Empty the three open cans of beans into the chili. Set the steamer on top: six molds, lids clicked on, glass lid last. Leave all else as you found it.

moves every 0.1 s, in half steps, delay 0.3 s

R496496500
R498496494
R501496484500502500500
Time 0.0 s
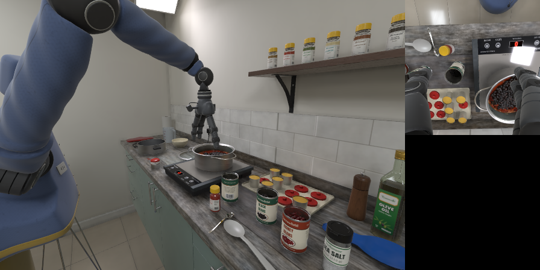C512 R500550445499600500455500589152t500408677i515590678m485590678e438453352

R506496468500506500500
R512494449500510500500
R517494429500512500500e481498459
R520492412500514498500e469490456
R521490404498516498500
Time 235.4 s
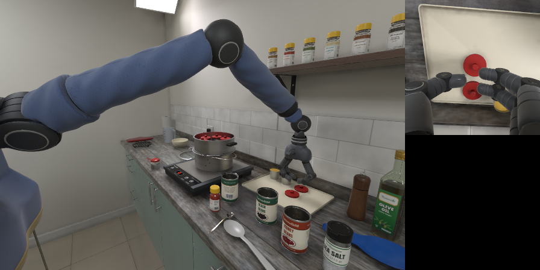C512 R600599439500600500447500585019t500478659i515520660m485519660e507466384

R498498502
hold
hold
hold
R496496498
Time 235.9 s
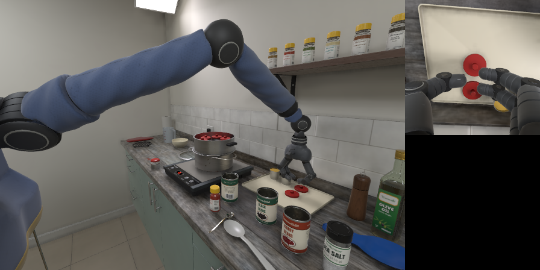C512 R600599439500600500447500585019t500478659i515520660m485519660e508466384

hold
hold
hold
hold
hold
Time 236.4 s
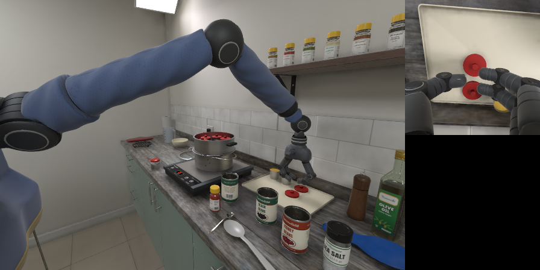C512 R600599439500600500447500585019t500478659i515520660m485519660e507466384

hold
R496504500
R496514498
R494528498
R494538498
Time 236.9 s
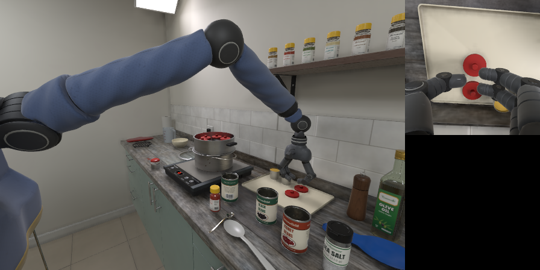C512 R600599439500600500447500585019t500478659i515520660m485519660e508466384

R494544500
R494542500
R494532498
R496520498
R496510498
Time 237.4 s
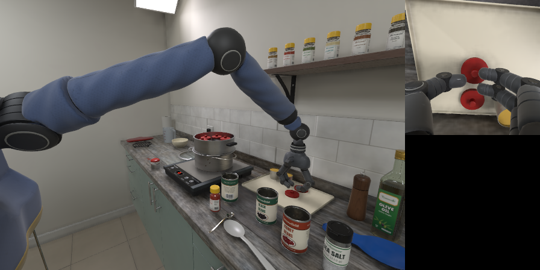C512 R599609439500600500447500585019t500478659i515520660m485519660e509471385

R496504500
hold
Rt500501500
hold
hold
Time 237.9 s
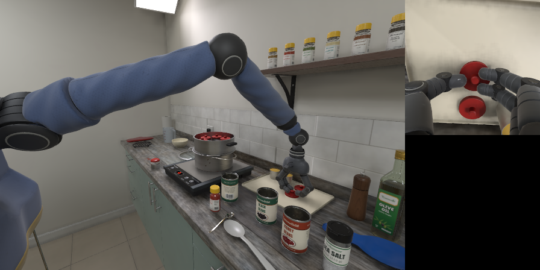C512 R599614439500600500447500585019t500478659i515520660m485519660e510474385

hold
hold
hold
hold
Rt500505500i500495500m500495500
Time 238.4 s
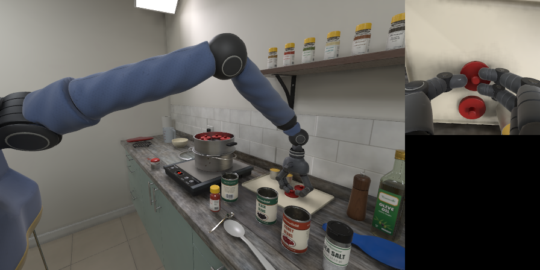C512 R599614439500600500447500585017t500479659i515520660m485519660e510474385

hold
Ri500495500m500495500
Rt500503500i500495500m500495500
Rt500503500i500495500m500495500
Rt500503500i500495500m500495500
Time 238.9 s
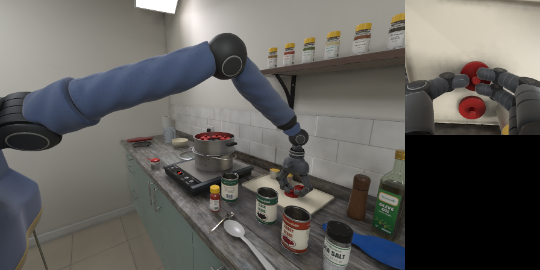C512 R599614439500600500447500585009t500483659i515516660m485515660e510474385

Rt500499500i500499500m500499500
Rt500501498i500499498m500499498
Rt500503497i500498498m500498498
hold
Rt500504498i500497499m500497499
